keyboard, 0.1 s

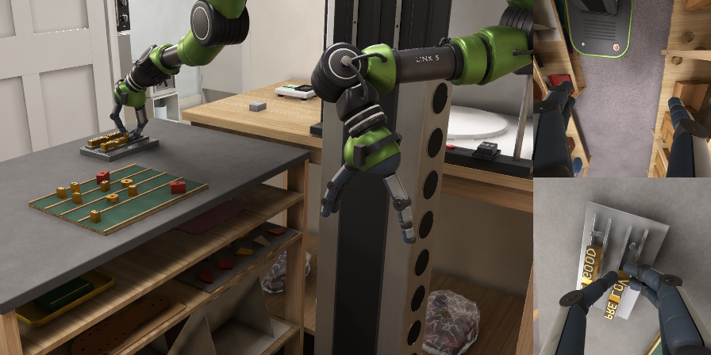R -393 476 1610, -15 98 16, 96 19 -21, 9, tips 0 -14 146, 12 10 146, -12 15 147. L 162 394 846, 0 100 0, 73 0 -68, 126, tips 0 75 145, 12 -74 147, -12 -74 147. Base. Camera 533, 0 36 93, 100 0 0

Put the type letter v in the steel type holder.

R> f2 s1 k1 l1 x9
